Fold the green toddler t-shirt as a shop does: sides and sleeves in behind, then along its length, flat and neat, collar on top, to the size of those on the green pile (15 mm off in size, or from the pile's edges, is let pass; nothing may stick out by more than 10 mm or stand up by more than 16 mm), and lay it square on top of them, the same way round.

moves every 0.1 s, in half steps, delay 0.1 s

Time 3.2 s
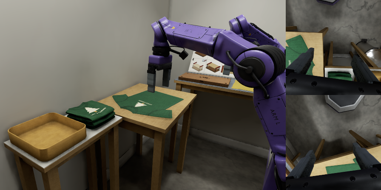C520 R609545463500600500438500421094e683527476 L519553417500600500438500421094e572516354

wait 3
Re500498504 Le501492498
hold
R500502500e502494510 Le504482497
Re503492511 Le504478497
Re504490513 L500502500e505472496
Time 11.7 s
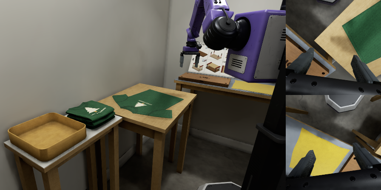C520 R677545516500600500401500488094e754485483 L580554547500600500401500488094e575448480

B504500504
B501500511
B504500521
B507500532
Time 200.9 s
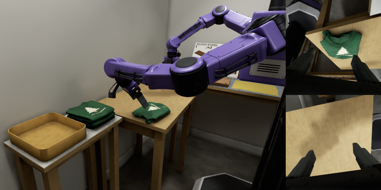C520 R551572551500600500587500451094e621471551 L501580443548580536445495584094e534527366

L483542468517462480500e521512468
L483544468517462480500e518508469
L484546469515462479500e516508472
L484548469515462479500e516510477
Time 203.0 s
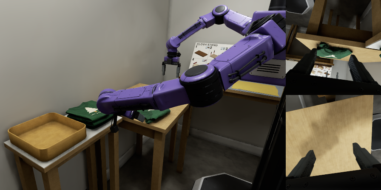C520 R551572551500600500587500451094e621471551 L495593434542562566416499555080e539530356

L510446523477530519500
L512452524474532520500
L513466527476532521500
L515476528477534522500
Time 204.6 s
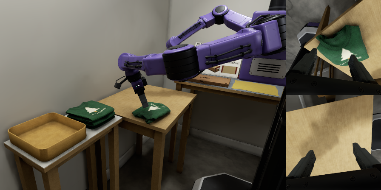C520 R551572551500600500587500451094e621471551 L506583452535593513482493598080e529519374

L523506539496542521500
L523506539496542521500
L525506540496542521500
L524506537496542521500
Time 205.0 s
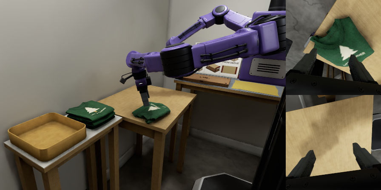C520 R551572551500600500587500451094e621471551 L509584458526596503505495600080e527518380

L525506538497542519500
L525510540499540520500
L529518544502540519500
L532528550505540521500
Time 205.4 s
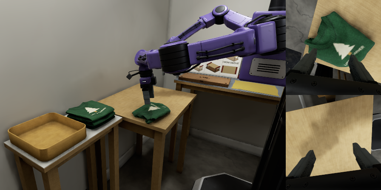C520 R551572551500600500587500451094e621471551 L513586464516599497528499596080e527517386

L532544548508540520500
L529554544508538520500
L520560531508532515500
L512560520506522510500
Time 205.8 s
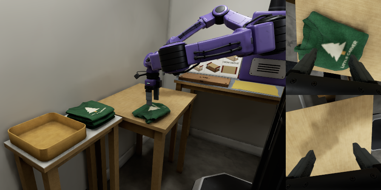C520 R551572551500600500587500451094e621471551 L518591472505600497548500588080e527519392

L505554507
L501544503
L500528500
hold
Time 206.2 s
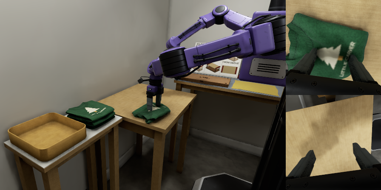C520 R551572551500600500587500451094e621471551 L519600474500600500556500583080e529523394

hold
hold
hold
L500506500
L500510500
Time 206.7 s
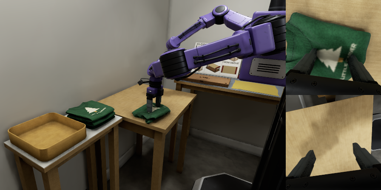C520 R551572551500600500587500451094e621471551 L519602474500600500557500583080e529524394

hold
L500506500
hold
hold
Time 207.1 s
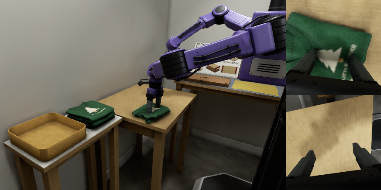C520 R551572551500600500587500451094e621471551 L519603474500600500556500583080e529524394

hold
hold
L500504500
L500506500
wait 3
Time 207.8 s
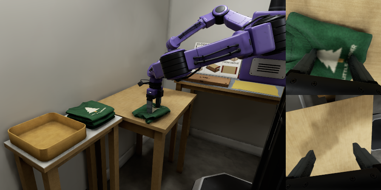C520 R551572551500600500587500451094e621471551 L519604474500600500556500583080e529524394

hold
hold
hold
hold
hold
hold
L500504500
L500506500
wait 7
L501504503500498500500
L503504504500492500500
L503504506500486500500e506512501
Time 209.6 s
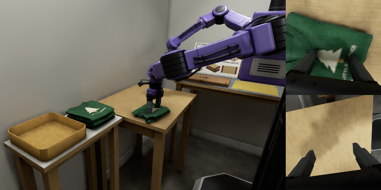C520 R551572551500600500587500451094e621471551 L519604474500600500556500583080e529525395

L504504509503480499500
L507504513503474499500
L509504514501470498500
L512504515500468500500
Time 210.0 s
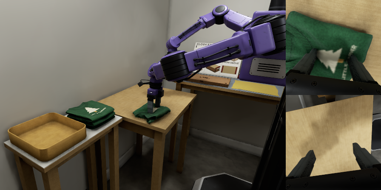C520 R551572551500600500587500451094e621471551 L520604475500600500549500587080e530526395

L512504515500468500500
L512504515500466500500
L511502514501466498500
L512504515501466498500
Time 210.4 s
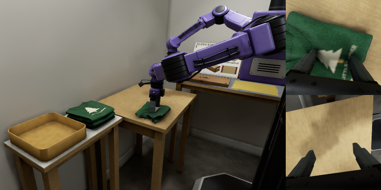C520 R551572551500600500587500451094e621471551 L521604477499600499533501594080e531527397

L512504515503466499500
L512504515502466501500
L512502515500466500500
L513504514501466498500
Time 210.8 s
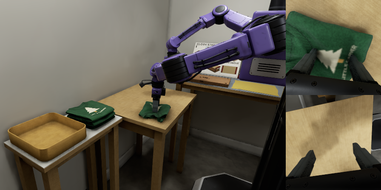C520 R551572551500600500587500451094e621471551 L523604480499600500516500599080e531528399

L513504514501466498500
L513504514503464499500
L515502515502464501500
L515504515500464500500
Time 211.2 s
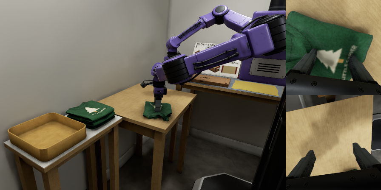C520 R551572551500600500587500451094e621471551 L525604482500600500497500600080e532530400

L515504515500466500500
L515504515500466500500
L515502515500466500500
L515502515503466499500
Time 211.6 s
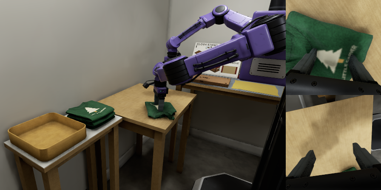C520 R551572551500600500587500451094e621471551 L527604484500600499479501598080e533531402

L515504515503466499500
L516504513503466499500
L516504513500466500500
L516504513500466500500
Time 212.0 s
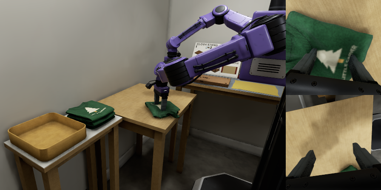C520 R551572551500600500587500451094e621471551 L529604486500600500462500592080e534533404

L516504513500466500500
L516502513500466500500
L518502514500464500500
L519502512502464501500
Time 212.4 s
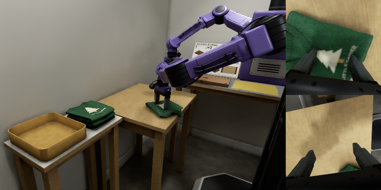C520 R551572551500600500587500451094e621471551 L532604487500600499446500584080e536534405

L519504512502466501500
L519504512502466501500e513520505
L519504512500466500500
L519502512501466498500
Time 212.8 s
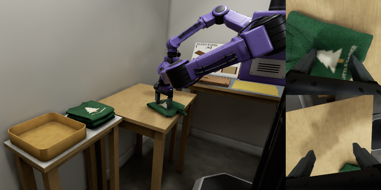C520 R551572551500600500587500451094e621471551 L534604489500600500431500573080e537535407

L519504512500466500500
L517502511500468500500
L516502508500470500500
L512502506502476501500
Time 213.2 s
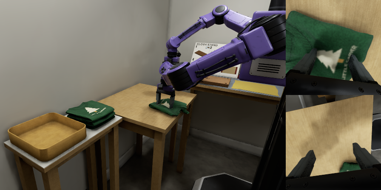C520 R551572551500600500587500451094e621471551 L537604491500600499419500559080e539538408

L511504506502482501500
hold
hold
hold
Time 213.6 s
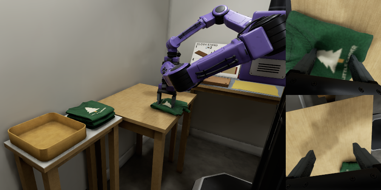C520 R551572551500600500587500451094e621471551 L539604492500600500414500550080e540539409

hold
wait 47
Re489486486
Re476466463
Re464452443
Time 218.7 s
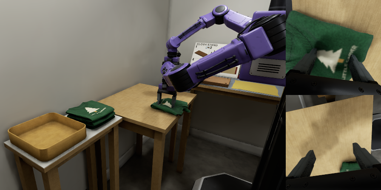C520 R551572551500600500587500451094e621470551 L539604492500600500413500550080e540539409

Re457450431
Re456454423
Re455460421
Re456468419
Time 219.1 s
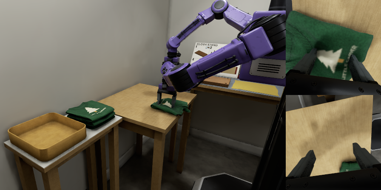C520 R552572550500600500587500451094e615463541 L539604492500600500413500550080e540539409

Re456476419
Re458484420
Re458490420
R497500501499500502492e460496421
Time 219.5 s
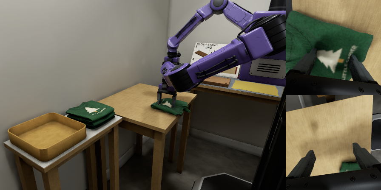C520 R552572551501600500587500451094e608459529 L539604492500600500413500550080e540539409

R503502495498504504500e473496439
R510504489499508506492
R522510480499514511492
R532514469499520515492
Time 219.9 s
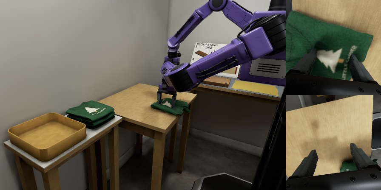C520 R552572550499600500586501450082e603458519 L539604492500600500413500550080e540539409

R542520458499526520492
R549524449497530523492
R551526445496534525492
R552526443495536527492
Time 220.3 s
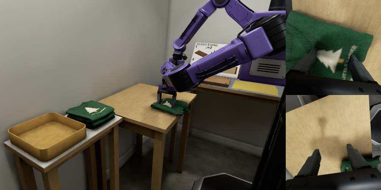C520 R557575544489599500579508439066e606453518 L539604492500600500413500550080e540539409

R551526445497536528492
R550526447497536528492
R546524450497536528492
R545524451495536527492
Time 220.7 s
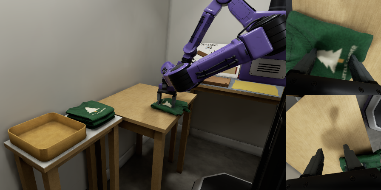C520 R565579535475597502564518425050e612450523 L539604492500600500413500550080e540539409

R542524454495536527492
R538522457497536528494e535544590
R532522460497536528500
R528520463497536528500
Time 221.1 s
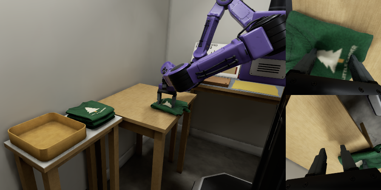C520 R572583528461592506545525414036e618453535 L539604492500600500413500550080e540539409

R525520465492534528500
R522518466488532528500
R518518469483532529500
R518518469481530528500
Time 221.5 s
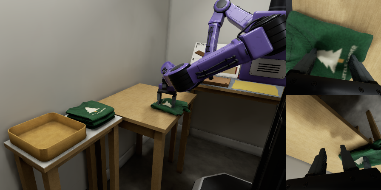C520 R576586522450586512524527407036e621463547 L539604492500600500413500550080e540539409

R516518470480530530500
R516518470480530530500
R515518472480530530500e508594536
R515516472481530528500e507590530
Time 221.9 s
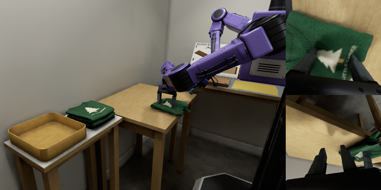C520 R578589517439578513504520402036e623476555 L539604492500600500413500550080e540539409

R514516473481528528500e502592519
R514516473481528528500
R512516472480528530500
R511516474480530530500
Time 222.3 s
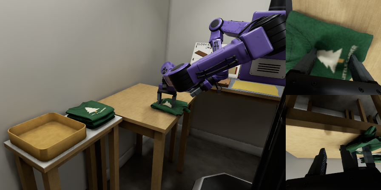C520 R581592513430569516486509401036e624490559 L539604492500600500413500550080e540539409

R511516474480530530500
R510516476481530528500
R508516475481528528500
R507516477481528528500
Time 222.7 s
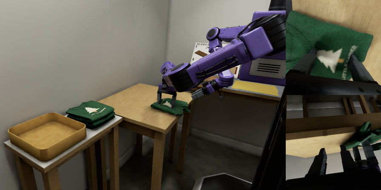C520 R582594509422559522470495405036e621504558 L539604492500600500413500550080e540539409

R507514477480528530500
R507514477480528530500
R506514476480530530500
R506516476479530527500e498580465
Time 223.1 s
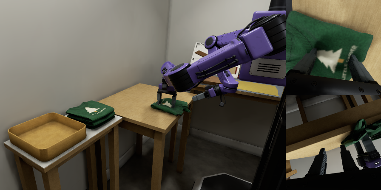C520 R583596505417548528458480412036e619517554 L539604492500600500413500550080e540539409

R506514476479530527500e502578465
R506514476481528528500
R505514478481528528500
R504516475481528528500e521574464
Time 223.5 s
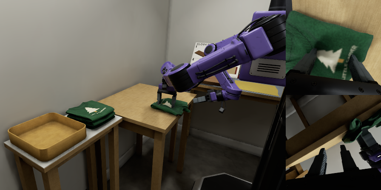C520 R584599501416539537449463422036e618529548 L539604492500600500413500550080e540539409

R504516475479530527500e542580470
R504516475478530529500e559584472
R502514474477524531500e564578472
R499514472476518533500e560570470
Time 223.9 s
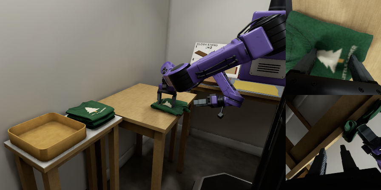C520 R584601497417530547444447436036e623541543 L539604492500600500413500550080e540539409

R495512470475514535500e555562468
R492512467475512535500e549556462
R492512464475510535500e544554458
R489512461477510535500e538550452
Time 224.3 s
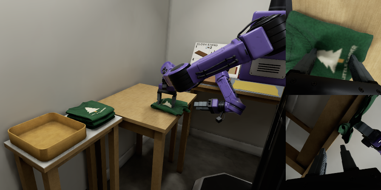C520 R584603493417521552450430449036e632552538 L539604492500600500413500550080e540539409

R487512460474510536500e535548446
R484512458474510536500e530546441
R484512460475510535500e529540443
R485510463477510531500e527536444
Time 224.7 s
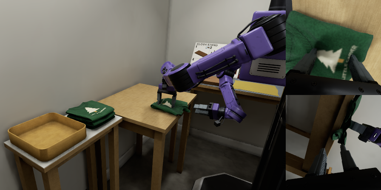C520 R581605487417511555463415462036e638560530 L539604492500600500413500550080e540539409

R488508471483508525500e522528453
R491506478486506518500e517520464
R494504486492502512500e512512477
hold
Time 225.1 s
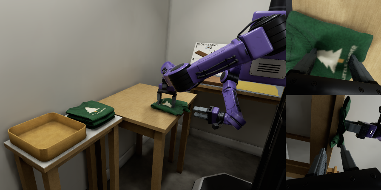C520 R579607482419505558475407472036e641565522 L539604492500600500413500550080e540539409

hold
hold
hold
hold
R498500504497500501494
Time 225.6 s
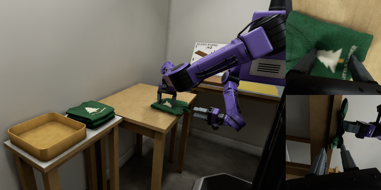C520 R579607481419503558477406474036e642565520 L539604492500600500413500550080e540539409

R495502506496500503500
R493502510493500505500
R489504512489502508500
R485502515486502511500
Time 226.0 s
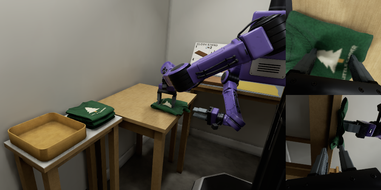C520 R578607481419504558478405476030e642565521 L539604492500600500413500550080e540539409

R482502518484502510500
R479502519484500510500
R477502519486500511500
R477502518489500508500
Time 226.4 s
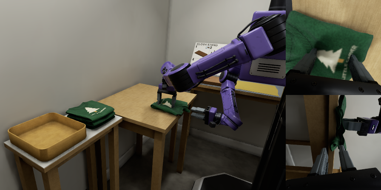C520 R576607484419504558484403483030e639564522 L539604492500600500413500550080e540539409

R477502518
R477502515
R477500515
R477500513
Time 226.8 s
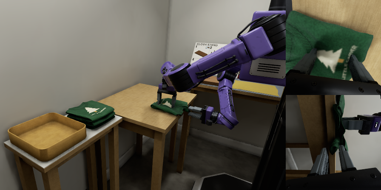C520 R572608487419503558487402488030e636562524 L539604492500600500413500550080e540539409

R480500512
R482500509
R486500506
R491500504
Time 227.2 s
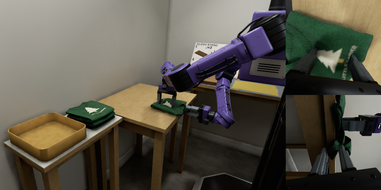C520 R569608488419503558487402488030e633561524 L539604492500600500413500550080e540539409

hold
hold
hold
hold
hold
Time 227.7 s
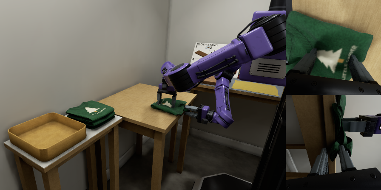C520 R568608489419503558487402488030e632560525 L539604492500600500413500550080e540539409

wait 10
R500500500500500500496
hold
R500500500500500500496
hold
R500500500500500500496
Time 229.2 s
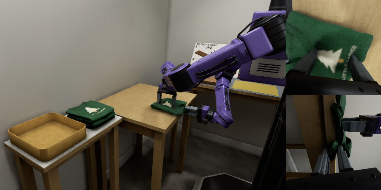C520 R568608489419503558487402488023e633560525 L539604492500600500413500550080e540539409

hold
R500500500500500500496
hold
R500500500500500500496
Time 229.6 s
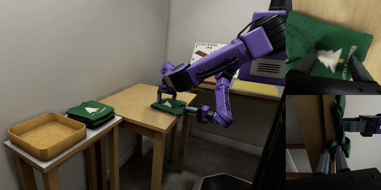C520 R568608489419503558487402488016e633560525 L539604492500600500413500550080e540539409

hold
R500502500500500500497
hold
R499502502499500497497
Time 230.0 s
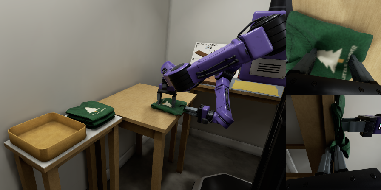C520 R568607489419503558488402488010e633560525 L539604492500600500413500550080e540539409

hold
hold
hold
R499504502501500498497
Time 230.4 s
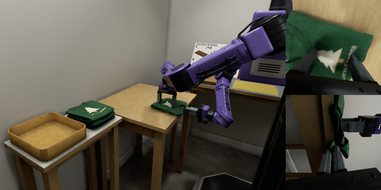C520 R568607489419503558488402488008e633560525 L539604492500600500413500550080e540539409

R499504502501500498506
R499506502499502497506
hold
hold
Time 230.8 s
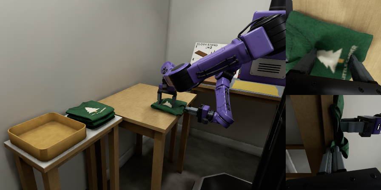C520 R568607489419502558488402487006e633560525 L539604492500600500413500550080e540539409

R501504503499500497500
hold
hold
hold
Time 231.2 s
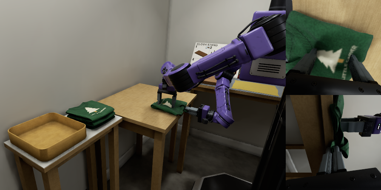C520 R568607489419503558488401488007e633561525 L539604492500600500413500550080e540539409

R499502502
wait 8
R500500500502500496500
R502496501505500494500
R502490501512500490500
R502488501518500487500
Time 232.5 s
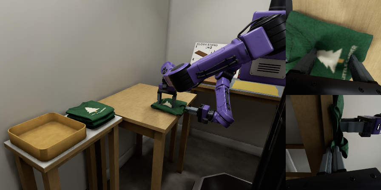C520 R568606488419503558487402487006e633560525 L539604492500600500413500550080e540539409

R500486500525498482500
R500488500531498480506
R500490500534498477500
R502492501534498477500
